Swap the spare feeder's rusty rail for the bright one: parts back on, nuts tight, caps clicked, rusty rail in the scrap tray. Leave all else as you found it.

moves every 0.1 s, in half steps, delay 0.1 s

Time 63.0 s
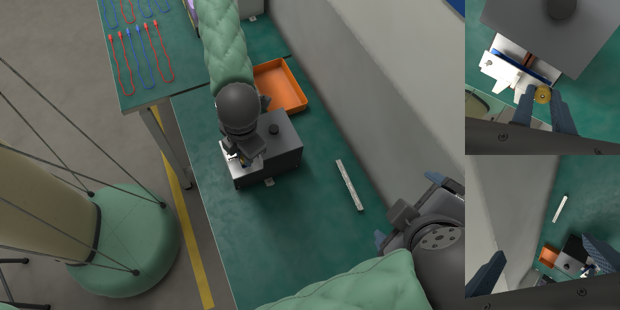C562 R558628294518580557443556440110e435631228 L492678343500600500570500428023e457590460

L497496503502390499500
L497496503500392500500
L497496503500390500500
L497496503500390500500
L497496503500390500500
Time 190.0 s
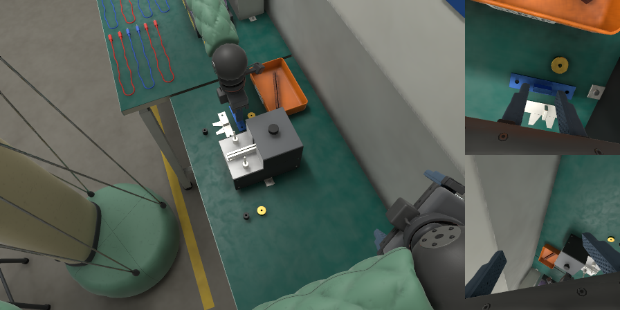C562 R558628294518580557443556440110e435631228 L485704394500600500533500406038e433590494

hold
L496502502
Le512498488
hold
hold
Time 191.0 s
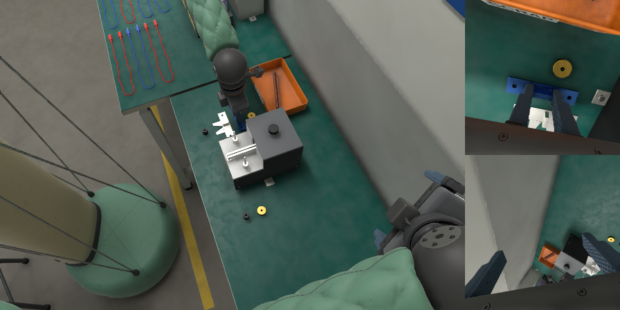C562 R558628294518580557443556440110e435631228 L484706394500600500534500406027e433591493

L497482499
L499464498
L499436498
L499412494
L498396481
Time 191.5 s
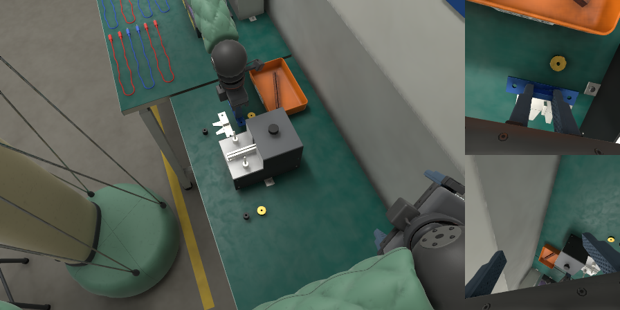C562 R558628294518580557443556440110e435631228 L485697393500600500534500406027e433588495

L500386470
L502392454
L506398437
L506416417
L506432402e565486429
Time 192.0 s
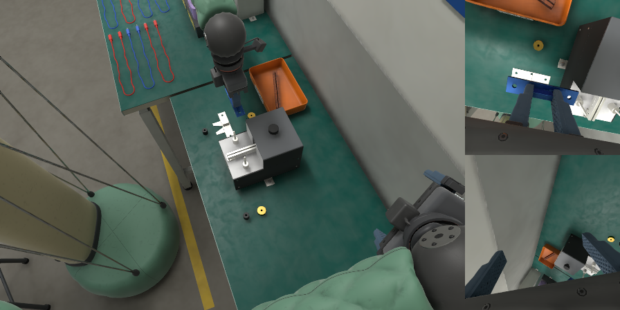C562 R558628294518580557443556440110e435631228 L486670382500600500534500406027e438578495

L507462393
L509484388
L505516400500500500500
L504536427
L501544461
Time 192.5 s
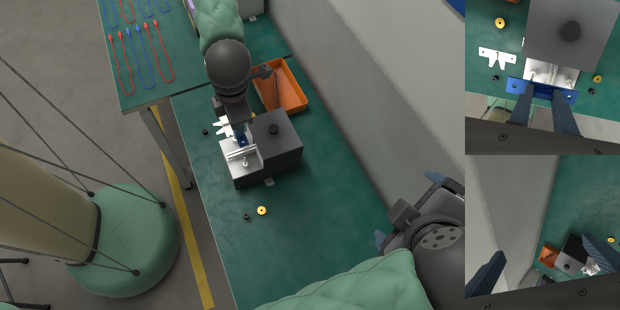C562 R558628294518580557443556440110e435630228 L488667355500600500534501406027e453579475

L499536487
L498518501
L495506504
hold
hold
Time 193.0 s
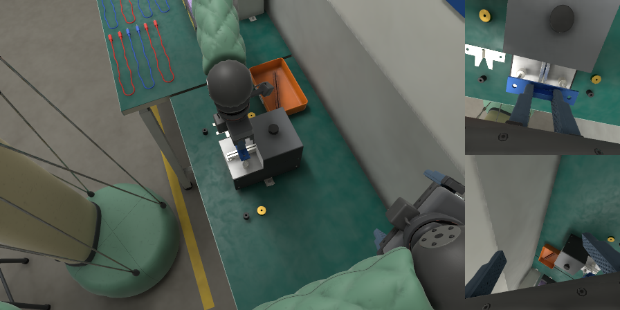C562 R558628294518580557443556440110e435631228 L488673352500600500534500406027e454584469

hold
L498500501
L498502501
L498506501
L499508503
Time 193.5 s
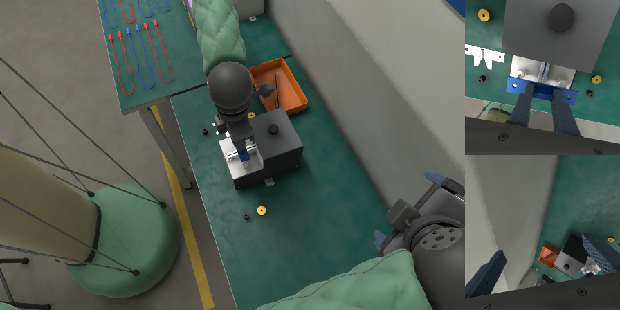C562 R558628293518580557443556440110e435631228 L488674352500600500534500406027e455584469

L497508503
L496510502
L498510501
L498510501
L499508503
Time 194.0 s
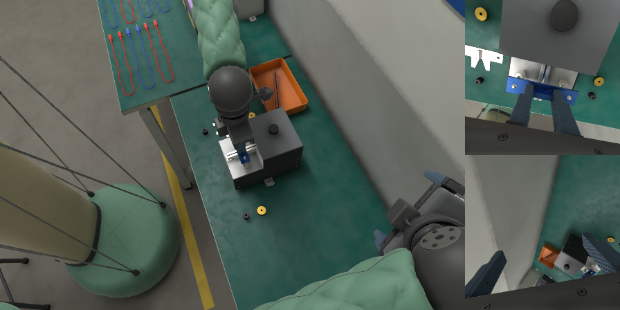C562 R558628294518580557443556440110e435631228 L488677352500600500534500406027e454586468

L498508501
L498508501
L496510502
L498510501
L498510501
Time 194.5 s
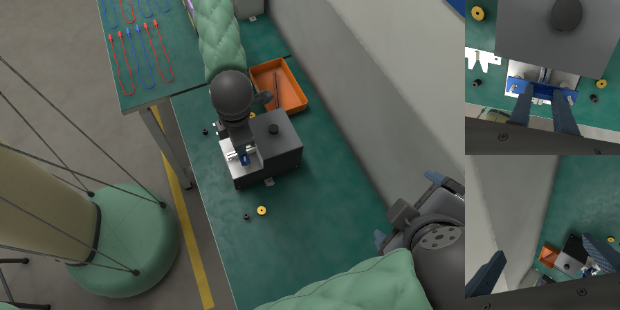C562 R558628294518580557443556440110e435631228 L488680352500600500534500406027e454587468

L498508501
L496508502
L496510502
L498510501
L498506501
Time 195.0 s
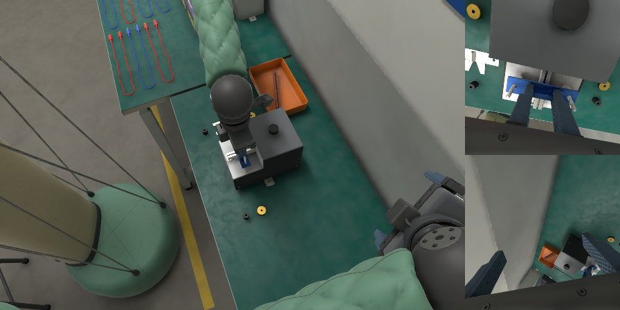C562 R558628294518580557443556440110e435631228 L488683352500600500534500406027e453589467

hold
hold
L498498501
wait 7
L498496501500500500511
hold
hold
hold
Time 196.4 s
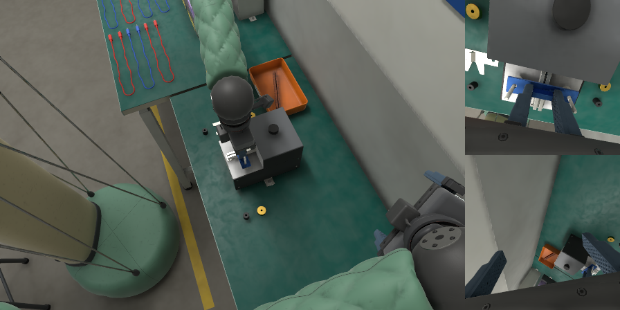C562 R558628294518580557443556440110e435631228 L488684352500600500534500406038e454589467

L497498503
L497488503
L496476502
L498458501
L498444501
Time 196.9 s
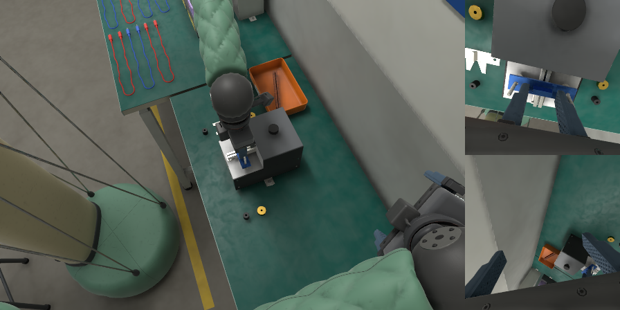C562 R558628294518580557443556440110e435631228 L488681352500600500534500406038e454588467

L498440494
L500444485
L500466459
L503490429
L504518407
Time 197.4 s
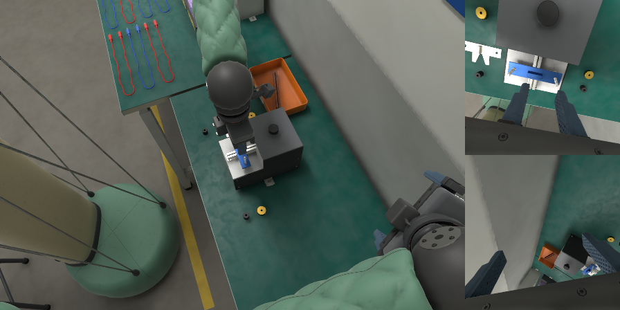C562 R558628294518580557443556440110e435631228 L488669346500600500534500406038e457583466

L506538397
L504556403
L504568407
L504574427
L500578444
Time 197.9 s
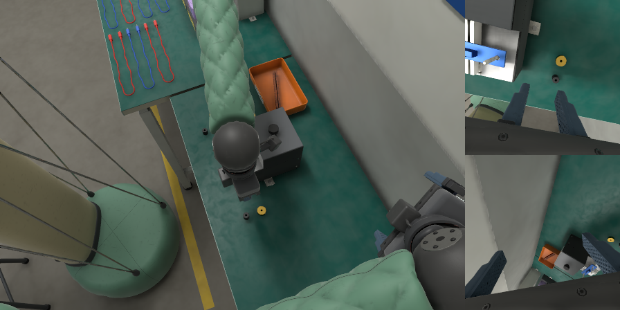C562 R558628293518580557443556440110e435631228 L490683321499600500534501406038e463592442

L499566466
L498546486
L501524497
hold
hold
